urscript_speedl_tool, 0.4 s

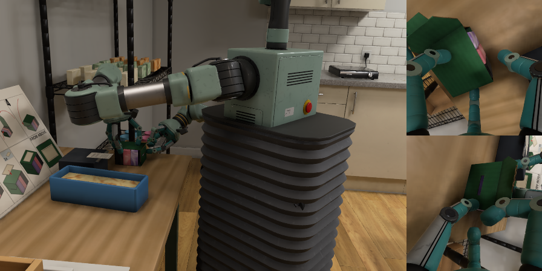R -177 444 1260, -62 51 -59, -74 -63 24, 9, tips 0 0 147, 16 9 108, -17 9 109. L -255 412 1204, 22 98 -2, -9 0 -100, 76, tips 0 46 146, 40 -23 146, -40 -23 146. Base. Camera 1258, 1 29 96, 100 -4 0

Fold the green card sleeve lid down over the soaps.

speedl(in_tool([0.001, -0.019, -0.015, 0.00, 0.00, 0.00]), a=5) # right
rq_move(236) # right
set_thumb([0.000, 0.000, 0.000]) # right
set_index([0.000, 0.004, 0.001]) # right
set_middle([0.000, 0.000, 0.000]) # right
speedl(in_tool([0.000, 0.000, 0.001, 0.00, 0.00, 0.00]), a=5) # left
rq_move(117) # left
set_thumb([0.000, 0.000, 0.000]) # left
set_index([0.003, 0.000, 0.002]) # left
set_middle([0.000, 0.000, 0.000]) # left
set_base([0.000, 0.000, 0.000])
